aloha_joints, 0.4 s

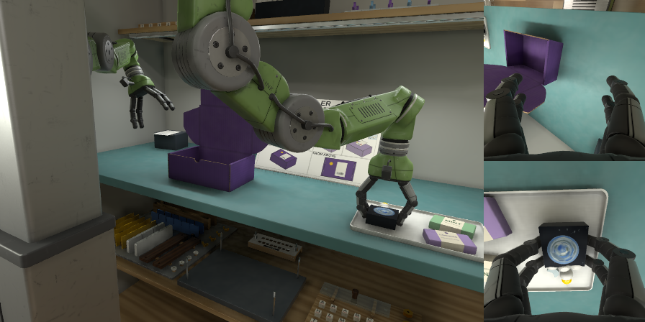R joints 32 -2 44 58 44 -125 -77, 457 -433 24, 0 0 -100, 2 100 0, 58, tips 19 -37 146, 18 37 146, -18 37 146, -18 -37 146. L joints 33 9 77 15 96 -157 -36, 504 346 190, -1 -50 -87, -17 86 -49, 126, tips 18 74 147, 18 -73 146, -18 -74 146, -18 74 146. Torso joints 799. Base. Camera -310 -454 320, 85 46 -25, 48 -88 3
[0.574, 0.161, 1.344, 0.268, 1.671, -2.745, -0.631, 1.00, 0.018, 0.074, 0.147, 0.018, -0.073, 0.146, -0.018, -0.074, 0.146, -0.018, 0.074, 0.146, 0.561, -0.028, 0.768, 1.014, 0.766, -2.180, -1.346, 0.46, 0.019, -0.037, 0.146, 0.018, 0.037, 0.146, -0.018, 0.037, 0.146, -0.018, -0.037, 0.146, 0.799, 0.000, 0.000, 0.000]

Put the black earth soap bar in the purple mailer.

[0.574, 0.162, 1.343, 0.268, 1.671, -2.745, -0.632, 1.00, 0.018, 0.074, 0.147, 0.018, -0.073, 0.147, -0.018, -0.073, 0.147, -0.018, 0.074, 0.146, 0.501, -0.127, 1.070, 0.981, 0.972, -2.483, -1.079, 0.34, 0.019, -0.019, 0.143, 0.018, 0.011, 0.140, -0.018, 0.011, 0.140, -0.018, -0.011, 0.140, 0.799, 0.000, 0.000, 0.000]
